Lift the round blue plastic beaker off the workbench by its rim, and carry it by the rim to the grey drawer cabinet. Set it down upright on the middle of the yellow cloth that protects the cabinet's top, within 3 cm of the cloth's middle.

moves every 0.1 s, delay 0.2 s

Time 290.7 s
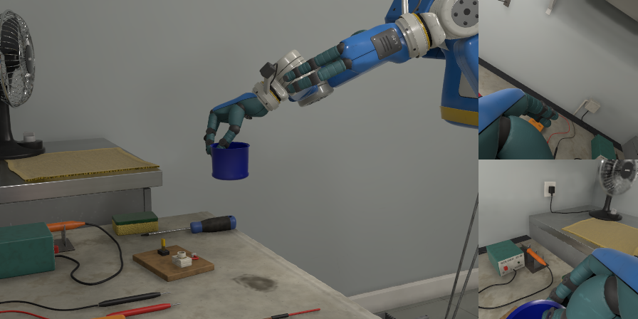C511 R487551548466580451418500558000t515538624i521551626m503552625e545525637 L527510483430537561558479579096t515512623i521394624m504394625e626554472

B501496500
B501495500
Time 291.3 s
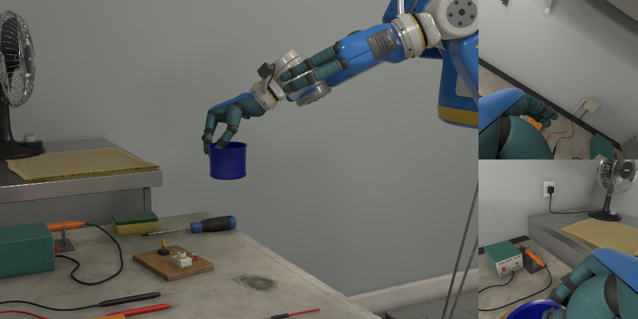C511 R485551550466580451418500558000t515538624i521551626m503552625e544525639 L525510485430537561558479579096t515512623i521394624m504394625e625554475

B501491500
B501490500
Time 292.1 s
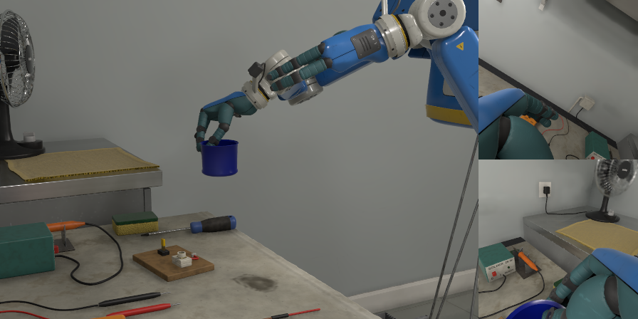C511 R480551558466580451418500558000t515538624i521551626m503552625e539525646 L520510493430537561558479579096t515512623i521394624m504394625e620554482

B501491500
B501491500
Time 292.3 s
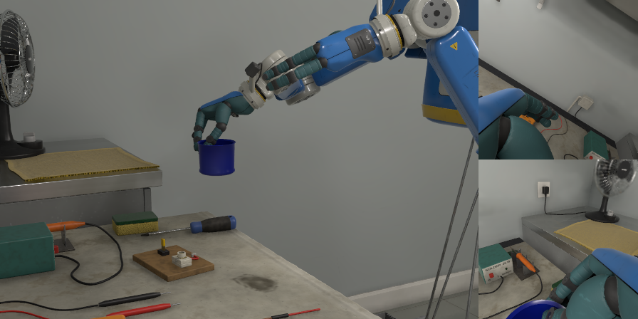C511 R479552559466580451418500558000t515538624i521551626m503552625e538525648 L519510494430537561558479579096t515512623i521394624m504394625e619554484

B501492500
B501493500
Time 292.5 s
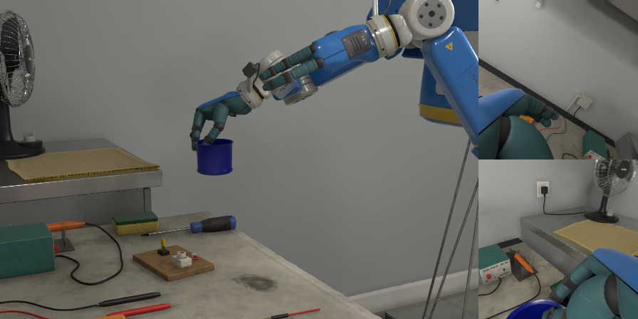C511 R478551561466580451418500558000t515538624i521551626m503552625e537525650 L518510496430537561558479579096t515512623i521394624m504394625e618554485

B501494500
B500495500
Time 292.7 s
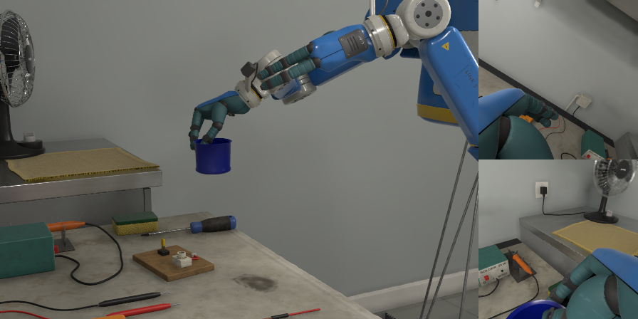C511 R477551563466580451418500558000t515538624i521551626m503552625e536525651 L517510497430537561558479579096t515512623i521394624m504394625e617554487

B500496500
B500497500
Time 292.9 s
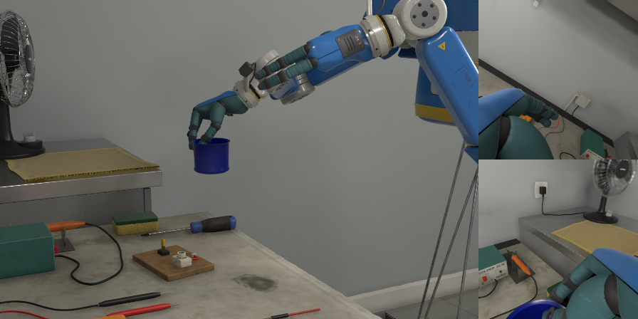C511 R477552563466580451418500558000t515538624i521551626m503552625e535525652 L517510498430537561558479579096t515512623i521394624m504394625e616554488

hold
hold
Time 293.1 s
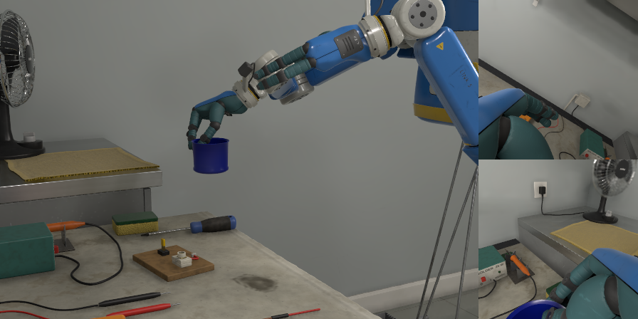C511 R477551564466580451418500558000t515538624i521551626m503552625e535525653 L516510499430537561558479579096t515512623i521394624m504394625e616554488

hold
B500499500
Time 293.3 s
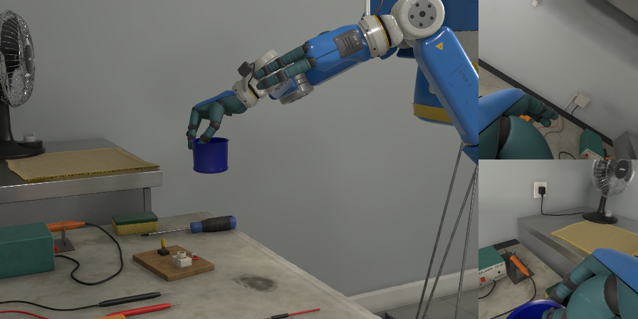C511 R476551564466580451418500558000t515538624i521551626m503552625e535525653 L516510499430537561558479579096t515512623i521394624m504394625e616554488

hold
B500498500
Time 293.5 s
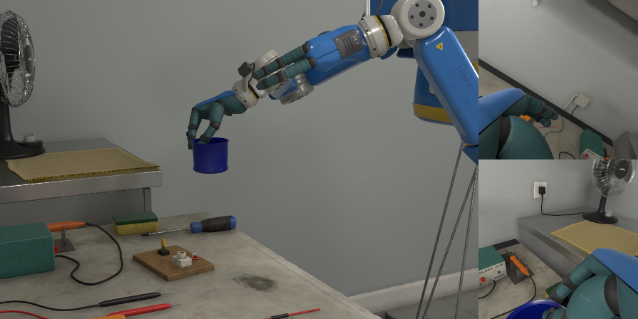C511 R477551564466580451418500558000t515538624i521551626m503552625e535525653 L516510499430537561558479579096t515512623i521394624m504394625e616554489

hold
B501498500
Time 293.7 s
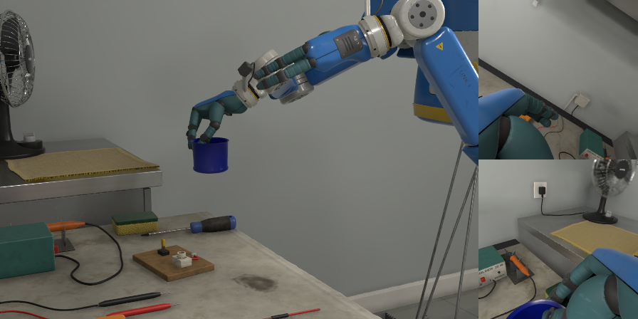C511 R476551564466580451418500558000t515538624i521551626m503552625e535525653 L516510499430537561558479579096t515512623i521394624m504394625e616554489

B501498500
B500497500
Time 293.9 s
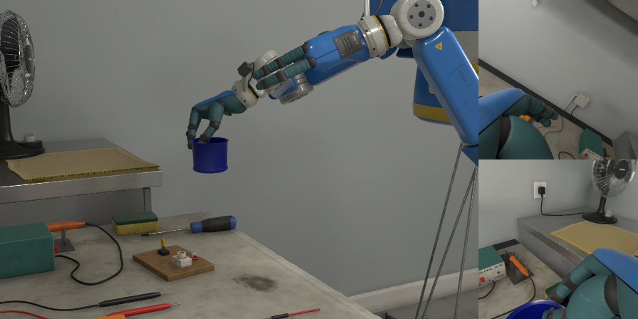C511 R476551565466580451418500558000t515538624i521551626m503552625e534525654 L516510499430537561558479579096t515512623i521394624m504394625e616554489

B500497500
B501496500
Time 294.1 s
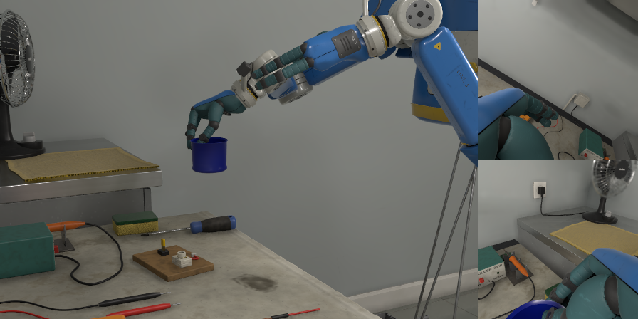C511 R476552565466580451418500558000t515538624i521551626m503552625e534525654 L515510500430537561558479579096t515512623i521394624m504394625e615554490

B501496500
B500496500
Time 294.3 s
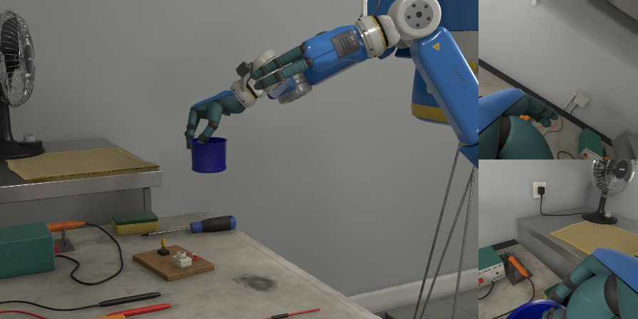C511 R475551566466580451418500558000t515538624i521551626m503552625e534525655 L515510501430537561558479579096t515512623i521394624m504394625e615554490

B500496500
B501496500
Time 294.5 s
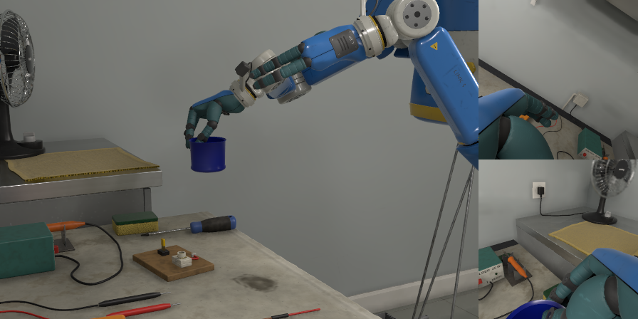C511 R475552566466580451418500558000t515538624i521551626m503552625e533525655 L515510501430537561558479579096t515512623i521394624m504394625e614554491

B501495500
B500495500
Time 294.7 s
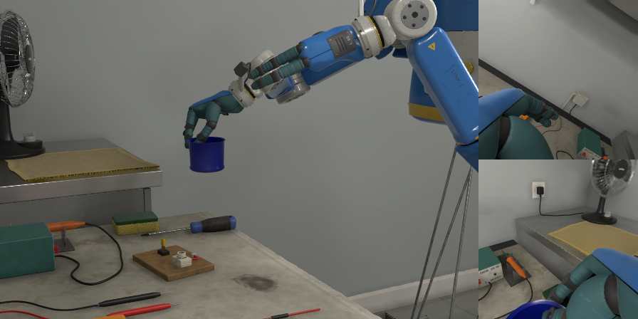C511 R474551567466580451418500558000t515538624i521551626m503552625e533525656 L514510502430537561558479579096t515512623i521394624m504394625e614554492

B500495500
B500501500
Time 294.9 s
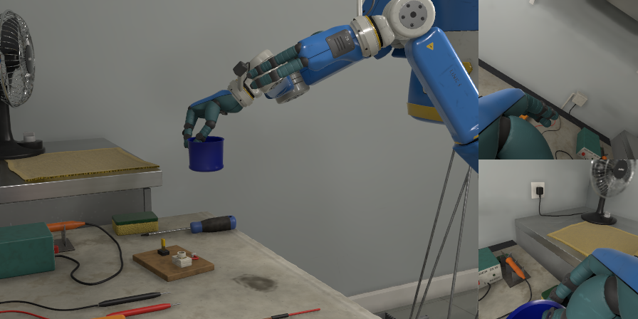C511 R474552568466580451418500558000t515538624i521551626m503552625e532525657 L513510503430537561558479579096t515512623i521394624m504394625e613554493

hold
hold
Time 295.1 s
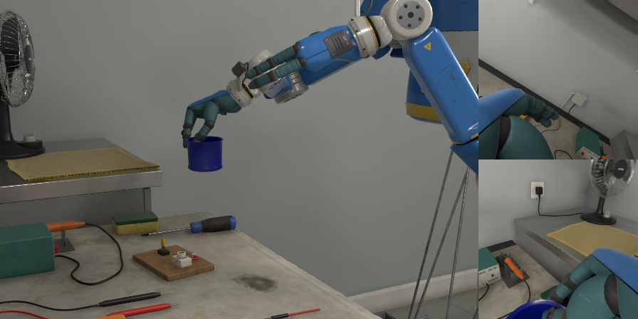C511 R473552569466580451418501558000t515538624i521551626m503552625e532525657 L513510504430537561558480579096t515512623i521394624m504394625e613554493

hold
hold
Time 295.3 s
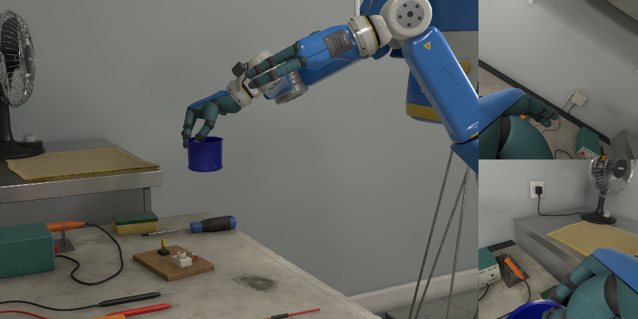C511 R474551568466580451418500558000t515538624i521551626m503552625e532525657 L514510502430536561558479579096t515512623i521394624m504394625e613554492

hold
hold
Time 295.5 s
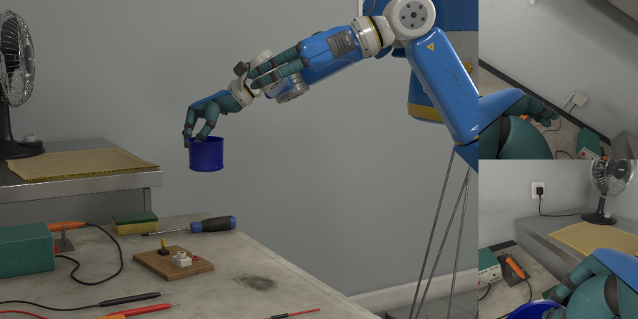C511 R474551567466580451418500558000t515538624i521551626m503552625e532525657 L514510502430536561558479579096t515512623i521394624m504394625e613554492

hold
hold
